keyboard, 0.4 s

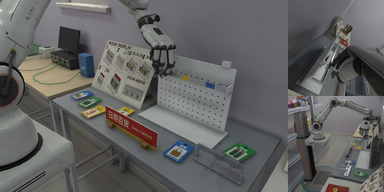R 76 313 904, -4 100 -4, 71 0 -70, 16, tips 21 48 177, 34 85 178, 9 85 178, -14 57 92, -31 56 84. Base. Camera 542, 1 43 90, 100 -1 0

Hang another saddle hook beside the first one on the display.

> d6 r34 s15 little 1 0 1
